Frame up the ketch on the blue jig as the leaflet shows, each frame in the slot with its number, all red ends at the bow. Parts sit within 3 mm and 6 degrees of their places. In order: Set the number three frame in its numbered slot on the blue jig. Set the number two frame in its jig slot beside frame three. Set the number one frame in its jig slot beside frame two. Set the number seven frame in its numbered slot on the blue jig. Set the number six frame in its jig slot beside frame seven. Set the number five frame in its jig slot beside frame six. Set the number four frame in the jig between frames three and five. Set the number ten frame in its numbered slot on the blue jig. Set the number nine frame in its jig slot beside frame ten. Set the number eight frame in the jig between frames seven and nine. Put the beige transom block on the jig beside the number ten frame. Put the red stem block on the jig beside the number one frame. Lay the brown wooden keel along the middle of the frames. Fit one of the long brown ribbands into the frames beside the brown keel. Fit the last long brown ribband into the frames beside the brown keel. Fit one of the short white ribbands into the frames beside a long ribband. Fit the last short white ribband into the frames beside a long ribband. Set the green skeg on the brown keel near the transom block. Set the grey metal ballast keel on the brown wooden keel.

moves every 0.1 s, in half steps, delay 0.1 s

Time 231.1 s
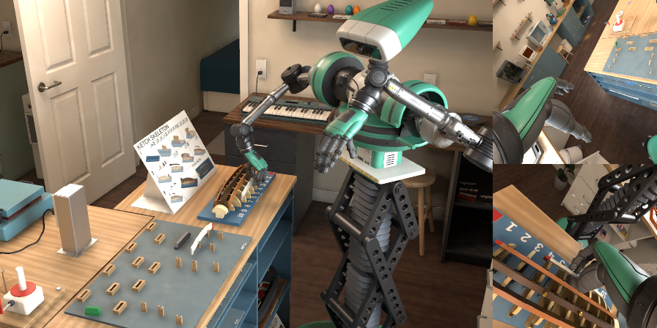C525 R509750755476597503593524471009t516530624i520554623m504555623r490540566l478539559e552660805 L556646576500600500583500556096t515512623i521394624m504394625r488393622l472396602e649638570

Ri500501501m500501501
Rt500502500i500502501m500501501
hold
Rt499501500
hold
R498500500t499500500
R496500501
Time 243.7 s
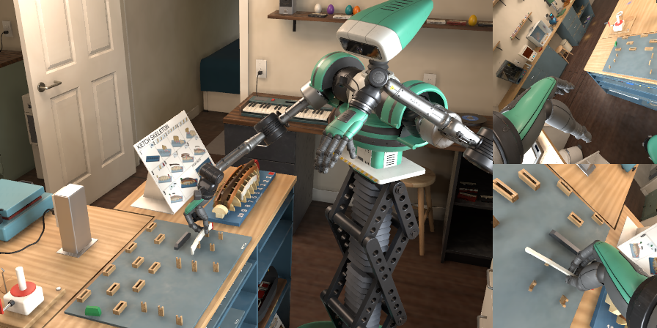C525 R462758675529595490410531532002t516529626i521546620m504547618r490540566l478539559e523687738 L556646576500600500583500556096t515512623i521394624m504394625r488393622l472396602e649639570

R500474500
R500458500
R500444502
R500426508
R504412521
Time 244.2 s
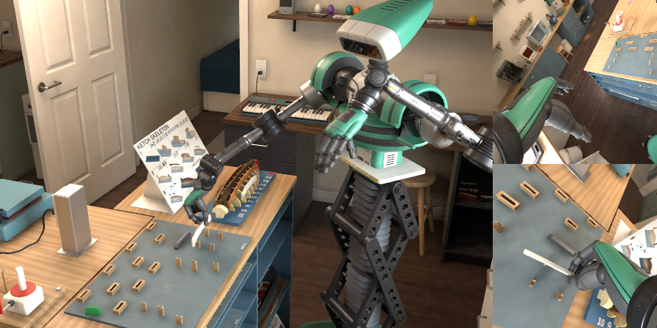C525 R461745676528595490410530532002t516529626i521546621m504547618r490540566l478539559e521684742 L556646576500600500583500556096t515512623i521394624m504394625r488393622l472396602e649638570

R510416543500500500500
R514430568502500500500e498480575
R518454587502500500500e508482589
R520474599e518484597
R521488604502500500500e528482599
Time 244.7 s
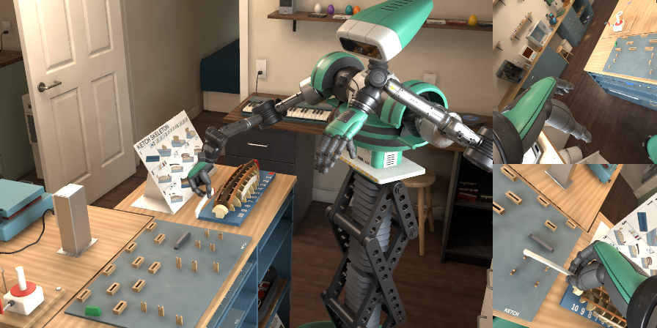C525 R465730695527596490410529532002t516529626i521546621m504547618r490540566l478539559e522680763 L556646576500600500583500556096t515512623i521394624m504394625r488393622l472396602e649639570

R521492604502500502500
R521494604
R523494604502500500500
R522494602
R522494602502500502500
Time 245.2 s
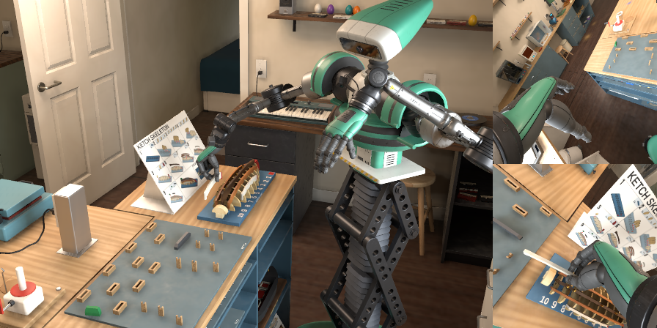C525 R471728722525596491409527533002t516529626i521546621m504547618r490540566l478539559e533670788 L556646576500600500583500556096t515512623i521394624m504394625r488393622l472396602e649638570

R521494604
R521492604502500502500
R520494601
R520498599
R518512597502500502500
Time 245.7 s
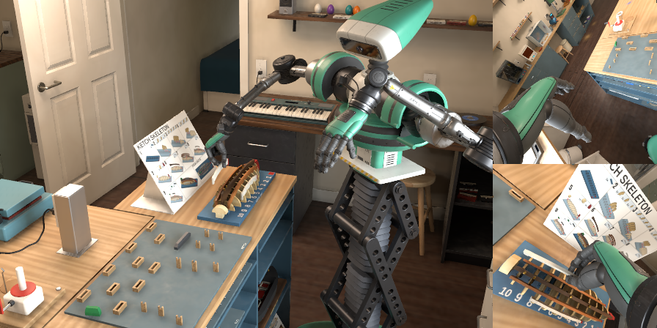C525 R476727747523597492409525533002t516529626i521546621m504547618r490540566l478539559e542649802 L556646576500600500583500556096t515512623i521394624m504394625r488393622l472396602e649638570

R518530587
R512550557
R505560529
R502550511
R500530502
